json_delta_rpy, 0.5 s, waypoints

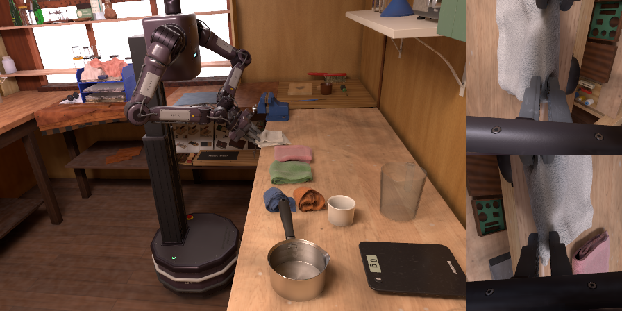R 395 -121 906, 74 14 -66, 67 0 74, 11. L 396 -29 908, 73 -15 -66, -67 0 -74, 8. Base. Camera 503 -1594 1514, -14 90 -42, 99 11 -7

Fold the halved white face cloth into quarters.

{"right": {"position": {"x": 2.1, "y": 0.5, "z": -0.6}, "rotation": {"roll": 0.0, "pitch": 0.1, "yaw": 0.0}, "grip": 0.06}, "left": {"position": {"x": 2.5, "y": 0.2, "z": -1.2}, "rotation": {"roll": 0.0, "pitch": 0.1, "yaw": 0.0}, "grip": 0.05}, "base": {"forward": -0.4, "left": 0.0, "turn_left": 0.0}}
